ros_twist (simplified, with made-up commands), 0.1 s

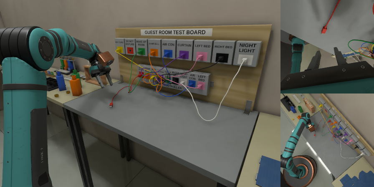R 515 482 124, 4 -70 -72, 100 6 0, 44. Camera 208 -393 446, 47 79 -39, 85 -53 -5

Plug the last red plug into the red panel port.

twist: {linear: {x: 0.011, y: 0.004, z: -0.082}, angular: {x: -0.12, y: 0.02, z: 0.03}}
gripper: {position: 0.044}
